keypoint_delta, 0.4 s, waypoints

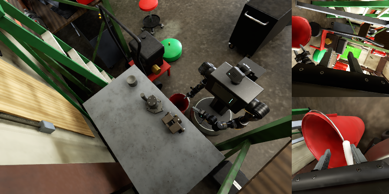R 208 1996 790, -54 82 -17, 79 57 24, 59. L 224 1583 499, -71 25 66, -18 -97 17, 45. Camera 2392, -16 91 39, 98 18 0

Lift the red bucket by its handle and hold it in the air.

R487445496512504504465478489 L500500500
